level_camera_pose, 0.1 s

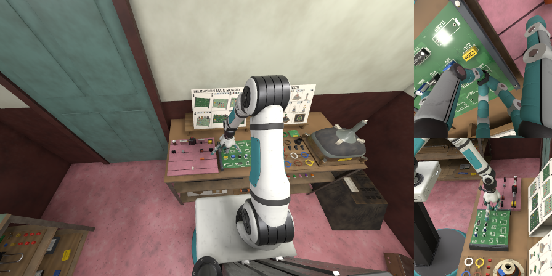R 131 818 527, -1 100 0, -7 0 100, 10, tips 0 -14 146, 95 -31 143, 7 11 146, -7 11 146, -100 -33 140. Base. Camera 909, 0 79 61, 100 0 0
R533704382499600500493500600010t500500500i500500500m500500500r500500500l500500500 B500500500

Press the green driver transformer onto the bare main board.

R546705384500600500494500600000t500524483m488482486r510480486
